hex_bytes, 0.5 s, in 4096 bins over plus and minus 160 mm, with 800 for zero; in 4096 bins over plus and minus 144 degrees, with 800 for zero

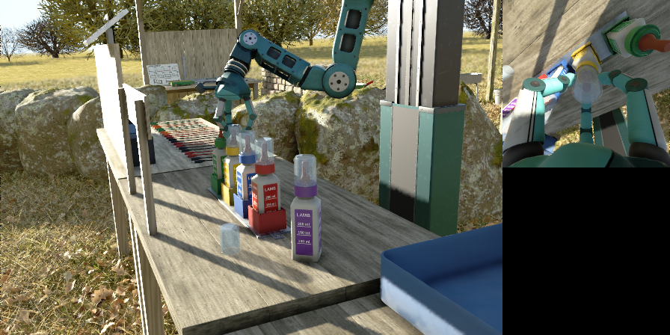R -60 243 1291, -3 100 0, 67 1 75, 37, tips 0 -26 150, 25 14 151, -22 13 150. Base. Camera 1250, -1 26 97, 100 5 0

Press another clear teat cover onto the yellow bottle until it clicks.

8057FE786800800800D9E8007C083C84082685A7C181F859800800800
